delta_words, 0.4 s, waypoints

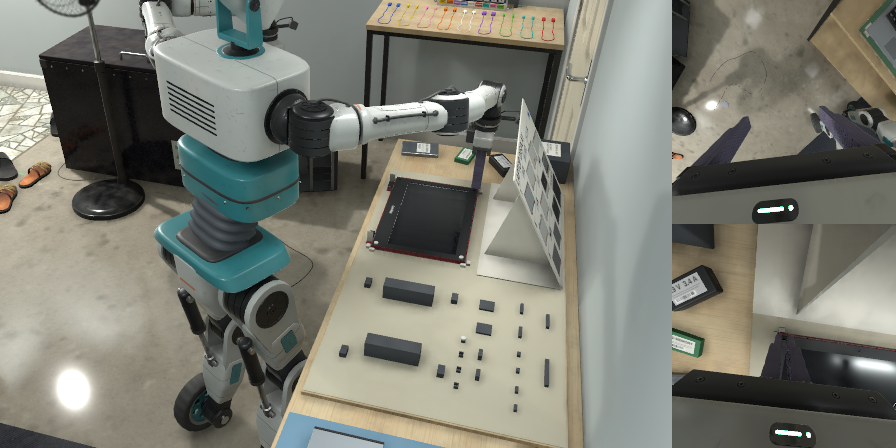R 396 953 1552, 0 100 0, -26 0 -97, 10. L -190 854 1903, 0 100 0, 57 0 -82, 128. Base. Camera 1003, 1 58 82, 100 -1 0

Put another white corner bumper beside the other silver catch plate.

R down 7 near 1 tipaway 0 close 2 L right 0
